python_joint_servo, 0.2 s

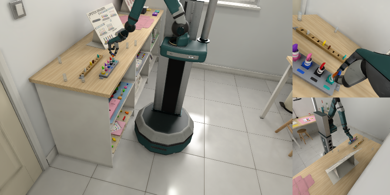R joints 83 24 135 -17 12, 133 -446 873, 13 -1 -99, -6 -100 0, 2, tips 15 33 124, 16 57 126, 6 44 68. Torso joints 619. Base. Camera 1375 57 1526, -77 -14 -62, -23 97 6
arm.servo_j([1.457, 0.421, 2.364, -0.304, 0.212])
arm.gripper.move(0.002)
arm.move_thumb(0.015, 0.033, 0.124)
arm.move_index(0.016, 0.057, 0.126)
arm.move_middle(0.006, 0.044, 0.068)
torso.move(0.619)
base.move(0.000, 0.000, 0.000)

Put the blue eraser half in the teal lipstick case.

arm.servo_j([1.456, 0.436, 2.363, -0.319, 0.213])
arm.gripper.move(0.000)
arm.move_thumb(0.016, 0.039, 0.123)
arm.move_index(0.017, 0.051, 0.124)
